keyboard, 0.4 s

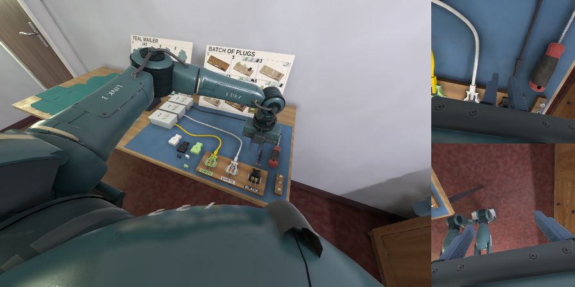R 439 279 62, 0 100 0, 92 0 -39, 110. L 150 427 346, 0 100 0, 93 0 -38, 18. Base. Head 23 49. Camera 481, 0 75 66, 100 0 0

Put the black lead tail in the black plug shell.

L> d28 f12 w10 z2
